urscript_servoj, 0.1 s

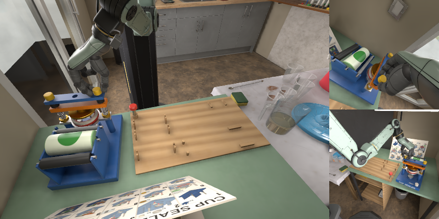R joints 43 18 98 -37 -103 63, 386 -447 1032, -1 0 -100, -50 -87 0, 20, tips 18 33 149, 31 75 150, 8 69 151, -13 49 76. Torso joints 807. Camera 850 -519 1328, -57 44 -69, 62 79 -1
servoj([0.7546, 0.3112, 1.7139, -0.6503, -1.8045, 1.1081])
rq_move(210)
set_thumb([0.018, 0.033, 0.149])
set_index([0.031, 0.075, 0.150])
set_middle([0.008, 0.069, 0.151])
set_ring([-0.013, 0.049, 0.076])
set_torso([0.807])

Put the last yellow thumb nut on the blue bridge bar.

servoj([0.8046, 0.2328, 1.8308, -0.5129, -1.6473, 0.8041])
rq_move(195)
set_thumb([0.019, 0.029, 0.149])
set_index([0.031, 0.080, 0.150])
set_middle([0.008, 0.074, 0.150])
set_ring([-0.013, 0.050, 0.076])
